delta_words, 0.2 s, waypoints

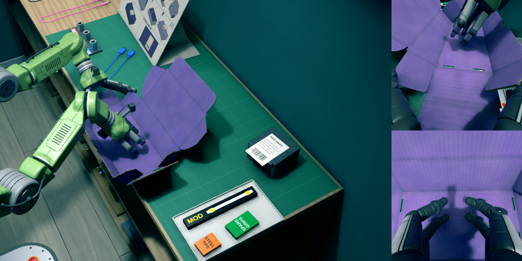R -195 1206 1074, 44 86 26, 51 0 -86, 32, tips 19 -24 146, 18 24 146, -18 25 146, -18 -24 146. L -292 1211 1216, 50 58 -65, -80 1 -60, 126, tips 18 101 127, 18 -105 126, -18 -102 129, -18 101 129. Base. Camera 2033, 0 73 68, 100 0 0

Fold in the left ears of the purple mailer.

R left 1 down 17 tipaway 0 open 1i500501500m500490499r500494503 L left 25 down 4 near 27 tipnear 1 ccw 5 tipleft 1t500500500i500502502m500499499r500501499 B500500500
